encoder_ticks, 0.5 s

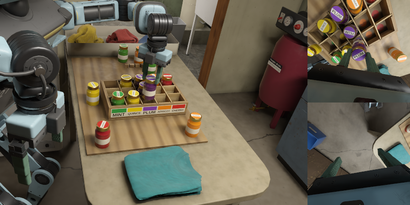R joints 17 123 31 124 124 -83 45, 379 -324 1040, 0 0 -100, 0 100 0, 110. L joints 123 52 -83 110 95 -99 -46, 483 251 937, -1 0 -100, 96 -26 -1, 42. Torso joints 353. Base. Camera 625 -697 1470, -10 83 -55, 97 21 13
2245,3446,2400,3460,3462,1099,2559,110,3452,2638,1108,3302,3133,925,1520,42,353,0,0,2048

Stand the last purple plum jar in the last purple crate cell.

2242,3445,2398,3462,3459,1102,2560,110,3378,2644,1074,3313,3060,995,1517,34,355,0,0,2048
